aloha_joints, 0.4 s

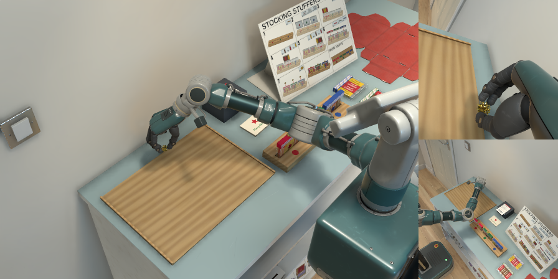R joints 64 19 -50 65 71 -67 -27, 687 4 107, 5 6 -100, 53 85 8, 16, tips 15 30 124, 23 59 125, 7 61 125, -10 41 58, -21 40 53. Torso joints 718. Base. Camera -89 588 1149, 48 -49 -73, -72 -69 -2
[1.114, 0.324, -0.869, 1.142, 1.231, -1.165, -0.466, 0.17, 0.015, 0.030, 0.124, 0.023, 0.059, 0.125, 0.007, 0.061, 0.125, -0.010, 0.041, 0.058, -0.021, 0.040, 0.053, 0.718, 0.000, 0.000, 0.000]

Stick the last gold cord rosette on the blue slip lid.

[0.907, 0.661, -0.696, 1.481, 1.379, -1.146, -0.511, 0.01, 0.016, 0.042, 0.121, 0.022, 0.053, 0.123, 0.006, 0.055, 0.122, -0.010, 0.042, 0.056, -0.021, 0.041, 0.051, 0.718, 0.000, 0.000, 0.000]
